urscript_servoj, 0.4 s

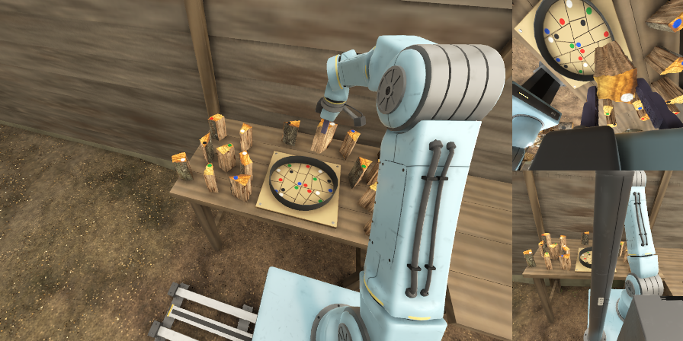R joints -15 33 -1 87 -19 70 -77, 597 138 262, 0 0 -100, 95 -31 0, 48. Torso joints 532. Base. Camera 13 205 733, 59 17 -79, 27 -96 0
servoj([-0.2600, 0.5768, -0.0125, 1.5170, -0.3324, 1.2275, -1.3492])
rq_move(83)
set_torso([0.532])
set_base([0.000, 0.000, 0.0000])

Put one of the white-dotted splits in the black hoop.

servoj([-0.2359, 0.5626, -0.0148, 1.5431, -0.3267, 1.2135, -1.3616])
rq_move(118)
